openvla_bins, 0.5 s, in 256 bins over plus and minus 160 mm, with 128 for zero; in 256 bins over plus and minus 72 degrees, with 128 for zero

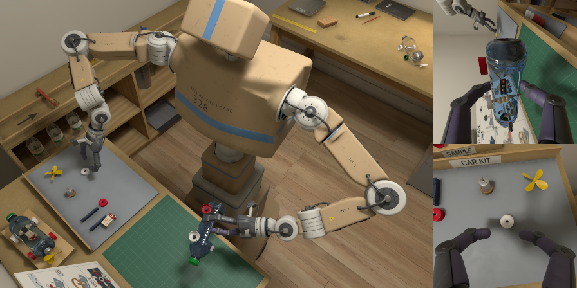R -491 79 1250, -37 79 48, -63 -60 49, 44, tips 0 -31 130, 0 30 130. L -20 251 1009, -95 4 31, 27 63 73, 45, tips 0 33 145, 0 -29 146. Base. Camera 1087, 0 -61 -79

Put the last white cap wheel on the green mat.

127 128 129 129 127 128 90 128 128 128 128 128 128 127 128 129 128 128 128 61 128 128 128 128 128 128 128 128 128
